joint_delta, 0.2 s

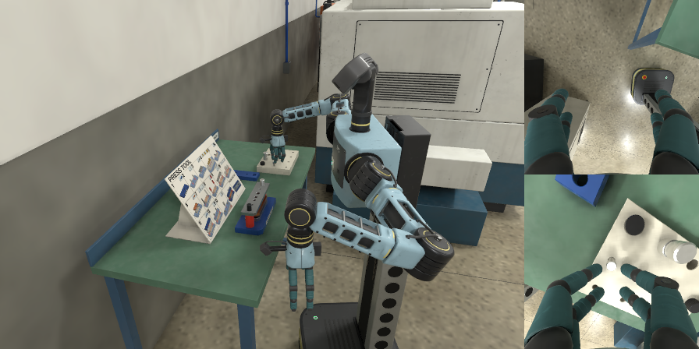R joints 87 110 -100 108 -93 78 -105, 300 -540 932, -1 0 -100, 24 -97 0, 23, tips 19 -20 131, 19 20 130, -19 19 131, -19 -19 131. L joints 120 109 -98 119 -89 113 -79, 299 480 1081, 0 0 -100, 0 -100 0, 112, tips 19 66 131, 19 -66 131, -19 -66 131, -19 66 131. Torso joints 731. Base. Camera 379 1137 1738, 0 -88 -47, -100 1 -3

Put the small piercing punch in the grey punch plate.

R491496486497496476501491t500503499i500496500m500496499r500503499 B500500500
